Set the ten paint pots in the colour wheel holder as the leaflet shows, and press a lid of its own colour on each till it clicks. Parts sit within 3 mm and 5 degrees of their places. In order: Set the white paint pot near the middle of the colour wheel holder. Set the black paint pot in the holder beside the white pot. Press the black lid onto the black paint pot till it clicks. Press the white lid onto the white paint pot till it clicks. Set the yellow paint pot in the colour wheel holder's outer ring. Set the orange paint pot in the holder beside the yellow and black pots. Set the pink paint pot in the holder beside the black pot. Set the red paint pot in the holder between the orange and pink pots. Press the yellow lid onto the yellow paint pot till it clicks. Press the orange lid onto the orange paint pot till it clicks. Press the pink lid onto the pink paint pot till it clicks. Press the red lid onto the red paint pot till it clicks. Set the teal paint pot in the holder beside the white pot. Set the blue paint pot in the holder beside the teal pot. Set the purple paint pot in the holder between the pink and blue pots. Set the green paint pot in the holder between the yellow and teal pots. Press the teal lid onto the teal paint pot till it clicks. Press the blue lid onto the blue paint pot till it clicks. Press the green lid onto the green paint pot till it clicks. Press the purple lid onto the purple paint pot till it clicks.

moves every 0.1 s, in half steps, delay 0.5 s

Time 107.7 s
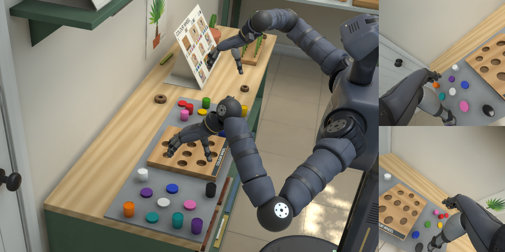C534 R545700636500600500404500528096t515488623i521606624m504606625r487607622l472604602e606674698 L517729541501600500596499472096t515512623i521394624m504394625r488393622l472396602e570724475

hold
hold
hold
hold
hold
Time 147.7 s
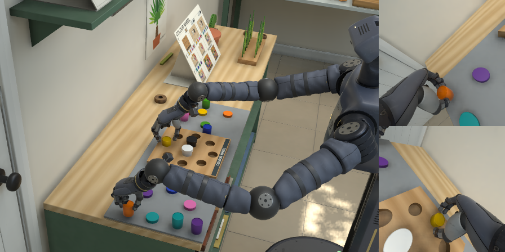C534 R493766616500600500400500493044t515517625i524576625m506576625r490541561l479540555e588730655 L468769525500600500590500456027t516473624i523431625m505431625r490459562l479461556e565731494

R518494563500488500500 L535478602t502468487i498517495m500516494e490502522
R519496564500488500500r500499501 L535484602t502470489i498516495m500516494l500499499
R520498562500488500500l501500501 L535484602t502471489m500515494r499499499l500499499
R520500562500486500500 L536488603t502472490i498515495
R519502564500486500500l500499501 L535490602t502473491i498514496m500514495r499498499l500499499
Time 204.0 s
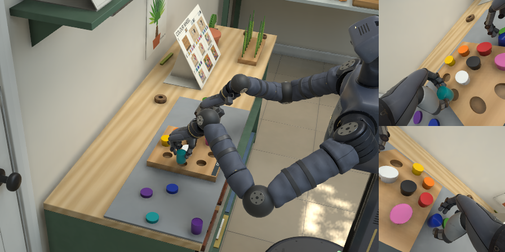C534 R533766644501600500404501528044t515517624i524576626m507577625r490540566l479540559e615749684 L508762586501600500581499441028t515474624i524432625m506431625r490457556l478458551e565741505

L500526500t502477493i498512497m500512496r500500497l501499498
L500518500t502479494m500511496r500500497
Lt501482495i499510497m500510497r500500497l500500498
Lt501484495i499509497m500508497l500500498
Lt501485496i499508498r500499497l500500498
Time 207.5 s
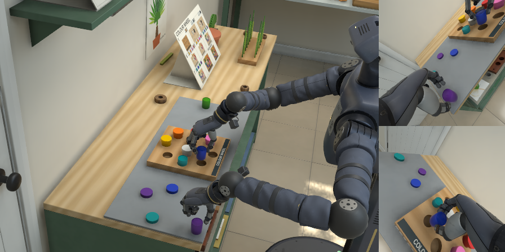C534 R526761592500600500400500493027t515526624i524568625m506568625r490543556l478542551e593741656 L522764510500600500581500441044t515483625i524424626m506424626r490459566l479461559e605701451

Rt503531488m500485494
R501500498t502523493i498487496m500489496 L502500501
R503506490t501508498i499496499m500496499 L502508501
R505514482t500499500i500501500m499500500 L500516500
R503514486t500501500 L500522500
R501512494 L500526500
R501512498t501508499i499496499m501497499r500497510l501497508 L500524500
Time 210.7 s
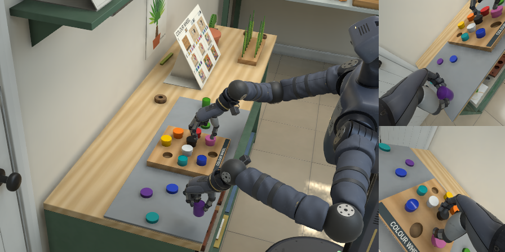C534 R528759613499600500400499497044t515517624i524576625m506576625r490539564l478541558e599741670 L523757519500600500581500441027t515474624i524432625m506431625r490459558l479460553e604706452

R506502604500506500500e546484553 L516490603
R507502602500506500500e547486547 L516494603
R507504602500506500500 L516496606
R507506602500506500500 L516500606t503471490i497515496m499515494r500499500
R506506604500506500500 L516504603t504470489i497516495
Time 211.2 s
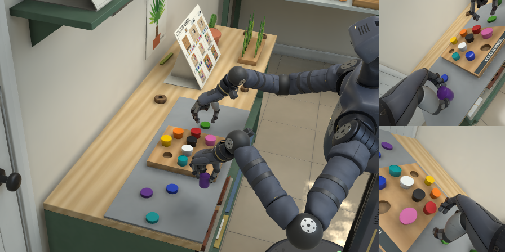C534 R530758642500600500400500502044t515517624i524576625m506576625r490540566l479539560e611741687 L528752547500600500581500441028t515474624i524432625m507431625r490458556l478459551e588729466

R507508602500506500500 L516510603
R508508601 L515516600t504469489m500516494
R507510593500504500500 L515524588t504468488i498517495
R505512581 L513532571
R503512557 L508534543
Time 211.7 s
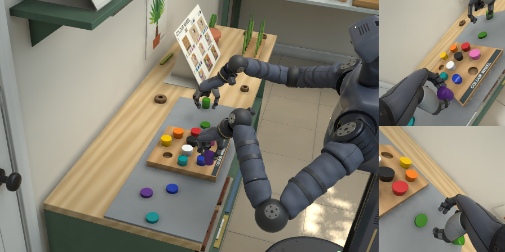C534 R532760670500600500400500507044t515517624i524576625m506576625r490540566l479539560e624738700 L532751576500600500581500441028t515474624i524432625m506431625r490457556l478458551e572739489

R502510533 L503530520e502508508
R501506514 L502516505
hold
L501500498t503469489i497516495
hold
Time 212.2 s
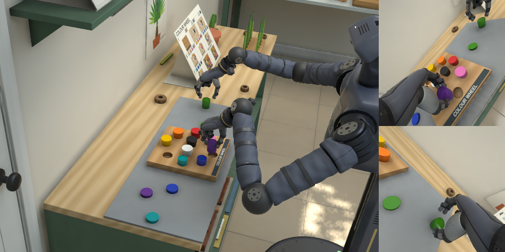C534 R534763695500600500401500511044t515517624i524576625m506576625r490540566l479539560e634735707 L536758599500600500580499441027t515474624i525432625m506432625r490457556l478458551e565744512

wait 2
R501508498 L507506508t502484496i499508498m500508497
R500516500 L514514517t501500500i501500500m500501500
R500522500 L510516515t500499500i500499500m500500501
R500526500 L503512506t500499500i499500500m500501500
R501522498 L500512500i499501500m500501500
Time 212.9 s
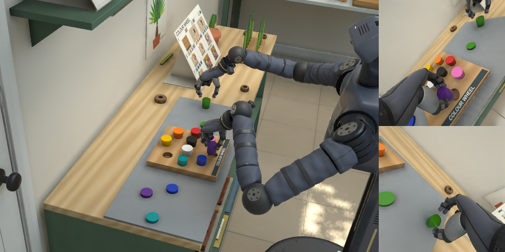C534 R534764698500600500401500510044t515517624i524576625m506576625r490540566l479539560e635735707 L536761600500600500581500441027t514474624i524432625m506432625r490457556l478458551e565745513

R501516498 L500514500t501493499i499503499m501504498r500503510l501502508
R502510501 L500520500t501487498i499506499m500506498r500503508l501502506
L500526500t502482496i499508498m500509497r500501503l501501502
L501520498t501481495i499509498m500509497r500500497
Lt501483496i499508498
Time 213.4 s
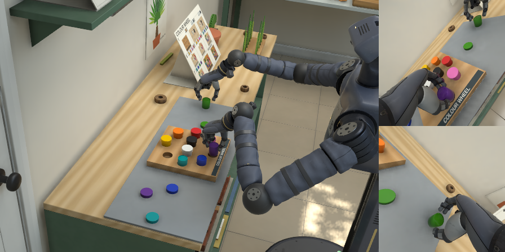C534 R534768698500600500401500510044t515517624i524576625m506576625r490540566l479539560e636736707 L538764603500600500581500441031t515477625i524431626m506430626r490457556l478458551e566747515

Lt501485496m500508497r500499497l500499498
Lt501487497i499507499m500507498r500499497l500499498
Rt500505500i500496500m500496500 L500500500t501491498i499505499m500505499r500500498l500500499
Rt500512500i500488500m500488500 Lt500497500i500501500m500502500r500501501l500501501
R498500499t501511498i499495499m500495499r500500499l500500499 L500498500t500501500i500499500m500499500
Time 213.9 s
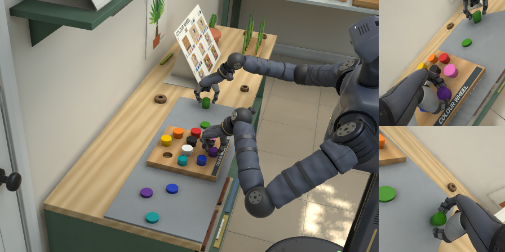C534 R534771698500600500401500510044t515517624i524576625m506576625r490540566l479539560e636737706 L538769603500600500580500441029t515475625i524432625m506431626r490459562l479460556e568749514

R498502499t500501500i500498500m500498500r499500500 Lt500502500i500498500m500498500
Rt501512497i499493499m500494498r500500499 L500496500t500503500i500497500m500497500r500500501
R500498500t502529491i498483496m499484495r500500497l500501498 L500486500t500504500i500496500m500496500
R502492501t505543480i497476492m499478491l501500497 L499476497t500508500i500492500m500492500r500500502l501500502
R502478501t505544478m499479490r500500497l501501497 L494466490l500500503
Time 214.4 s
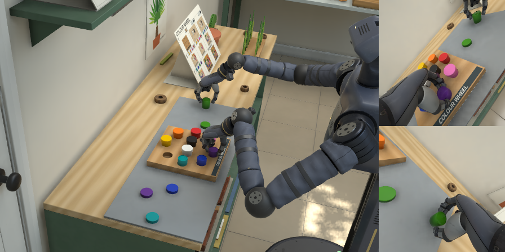C534 R534771698500600500401500510034t515522625i524572625m506572625r490540566l479539560e636737706 L538769603500600500581500441030t515476625i524432626m506431626r490459559l478460554e568749513

R499464497t506544478i497476491m500478490r500500497l501501498 L488464477t500504499m500496499r500500502
R494448485r500500497l501501498 L473470458r500500502l500500502
R490438469t505541481m500478491r500500497l500500498 L463482440i499499500r500500502l501500502
R479446443t504537484i496480493m499481492r500500497l500500498e458484488 L455490429r500500502
R468460418t503533487i496482494m498483493l500500498e444488478 L455494424r500500502
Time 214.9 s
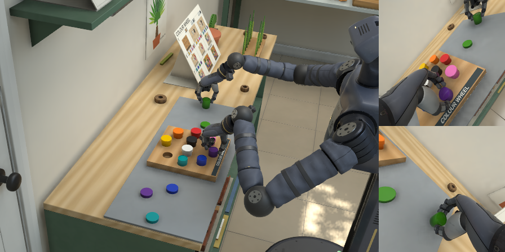C534 R534770698500600500401500510027t515526624i524568625m506568625r490540563l479539557e636737706 L538766603500600500581500441041t515481625i524426626m506425626r490460561l478461555e567748514

R462470405t503529489i497484495m498485494r500501498l500501498 L455496424r500500502l500500501
R461474402t503527491i498485496m499486495 L454500426
R461476402t503525492m500487495l500501499 L454500426
R463480402t503525492i498486496r499501499l500501499 L454500426
R462484401t503525492 L454502426
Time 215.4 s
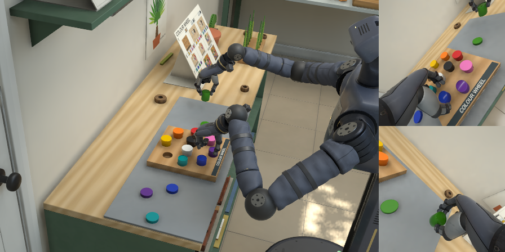C534 R531757691500600500401500511027t515526624i525568625m507568625r490540559l479540554e630733706 L530759590500600500581500441049t515485624i524421626m506421625r490460564l479461559e567744504

R462486401t503526491r499501499 L454504426
R462488401t503530489i497484495m500486494r500502499 L454504426
R462490401t504533488i497483495m500484494 L454504426
R462494401t504535486i497481494m499483493 L457504425
R460496400 L457506425
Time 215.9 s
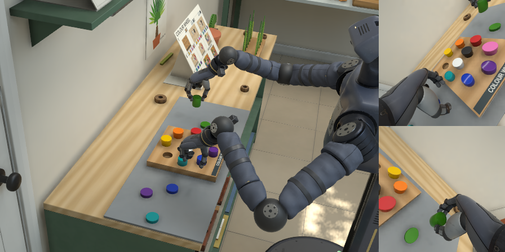C534 R521750665500600500401500510027t515526624i525568625m506568625r490541557l478541552e612732694 L517759570500600500580500441049t515485624i523421626m506421625r490460566l478461560e572739489

R460502400e455480424 L454508426
R462506401t504534487i497482494e459478422 L453508428
R463514403e465482419 L456508427
R464524404t504532488i497483495m500485494e471478422 L457510430
R470536419e478476437 L462512437
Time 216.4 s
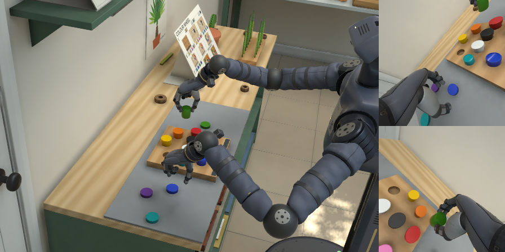C534 R510748637500600500401500511027t515526624i525568625m506568625r490543556l478542551e596730676 L504760550500600500580500441049t515485624i523421626m506421625r490460566l478461560e576735480

R476546436t504530489i497484495e485478453 L470512451
R486542464m500486495e491486475 L479510468
R495532488i498484495e496492495 L487508481
R500518500e499494506 L495504493
hold
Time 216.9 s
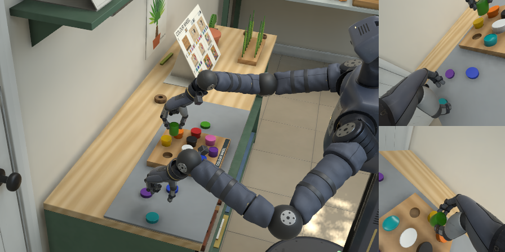C534 R499751610501600500401501510027t515526624i524568625m505568625r490543556l478542551e586724655 L492763530501600500580500441049t515485624i523421626m506421625r490460566l478461560e577732476

R500498500500500500500
Rt503529490
R500500500
hold
hold
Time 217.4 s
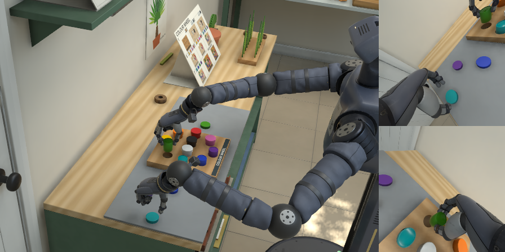C534 R495761601500600500401500511027t515526624i524568625m506568625r490543556l478542551e584720648 L487766521500600500580500441049t515485624i523421626m506421625r490460566l478461560e577732477

hold
R501506489t502522494i498488497m500490497e498496495 L502512501
R502512480t501508498i499496499m500496499e496488491 L502526501
R500514484t500499500i500501500m500501500e497488494 L502538501
R501512494t500501500m500500499e498494499 L503544499
R501512498t500501500i500499500m500499500e498496499 L502540501
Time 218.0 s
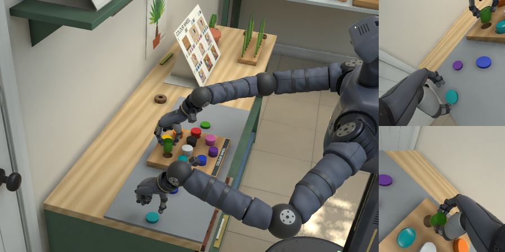C534 R495761601500600500401500511027t515526624i524568625m506568625r490543556l478542551e583720648 L487766521500600500580500441049t515485624i523421626m506421625r490460566l478461560e577732477

R502514501t500507499i499496499m501497499r500497510l501497508e499496502 L500528500
R500520500t501516496i499492498m500493498r500497508l501498506e501496503 L500514500
R500526500t502523493i498489497m500490496r500499503l500499502e498498499
R500518500t502523493i498489497m500489496r500500497l500500498e500496500
Rt502521494l501501498
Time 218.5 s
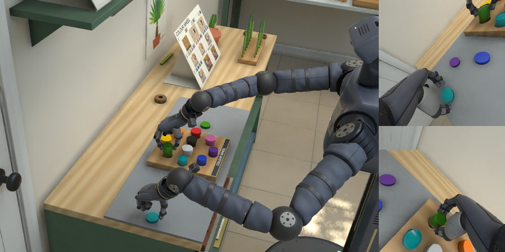C534 R495764598500600500401500511031t515523625i524570626m506569625r490543556l478542551e583718647 L487773521500600500580500441049t515485624i523421626m506421625r490460566l478461560e578734477

Rr500500497l501501498
Rl500501498
Rt501515496i499492498m500492498 Lt500496500i500504499m500504500
Rt500505499i500497499m500497499r500500501l500500501 L500500500t500488500i500512499m500512500
R502498501t500499500i500501500m500501500 Li500512500
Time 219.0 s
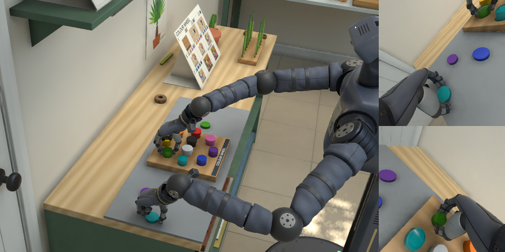C534 R495769598500600500401500511028t515525624i524569625m506568625r490541561l478540555e583717647 L487777521500600500580500441049t515485624i523421626m506421625r490460566l478461560e579735478

R502496501t500498500i500502500m500502500 Lt500490500i500510500m500510500
R500494500t500497500i500504500m500503500 Lt501497499i500499500m500501499r500500499
R500486500t500496500i500504500m500504500e496486503 Lt502490498i499500499m500503498r500500497l500500498
R502476501t500492500i500508500m500508500r500500502l500499502e496480507 Lt502485496i499502498m500505497l501500497
R507466513r500501503l501498503 Lt501486497i499504499r500500497
